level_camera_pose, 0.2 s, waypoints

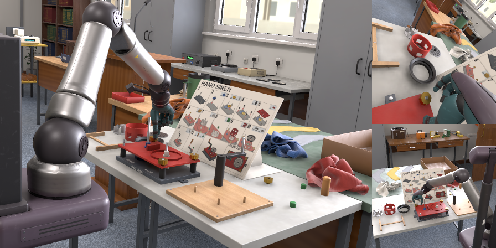R -73 413 1563, 0 100 0, 12 0 99, 35, tips 13 13 124, 15 82 125, 6 43 72, -10 41 62, -22 40 56. Base. Camera 489, 2 23 97, 100 -8 0
R482603641500600500512500599035t500500500i500500500m500500500r500500500l500500500 B500500500

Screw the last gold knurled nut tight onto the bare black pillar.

R491598633500600500512500599033t501501500i500497500m500501502r500501502l500501501
